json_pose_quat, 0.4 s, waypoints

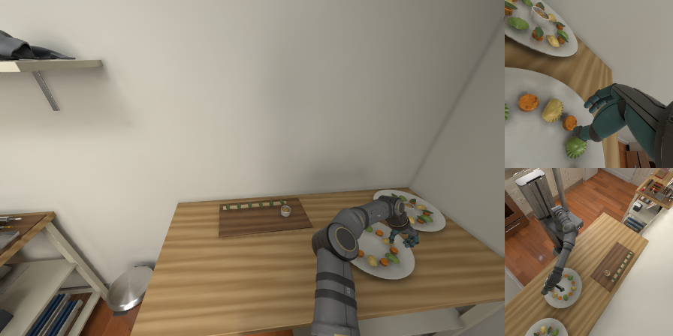R 427 -465 67, 0 0 -100, -27 -96 0, 37, tips 12 14 104, 18 64 105, 3 64 105. Base. Camera 29 150 689, 85 -8 -52, -9 -100 0
{"arm": {"position": [0.427, -0.465, 0.067], "rotation": [0.001, 0.991, -0.134, -0.001], "gripper": 0.037, "thumb": [0.012, 0.014, 0.104], "index": [0.018, 0.064, 0.105], "middle": [0.003, 0.064, 0.105]}, "base": [0.000, 0.000, 0.000]}

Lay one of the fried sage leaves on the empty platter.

{"arm": {"position": [0.427, -0.465, 0.071], "gripper": 0.042, "thumb": [0.013, 0.008, 0.105], "index": [0.017, 0.072, 0.107], "middle": [0.003, 0.057, 0.102]}}
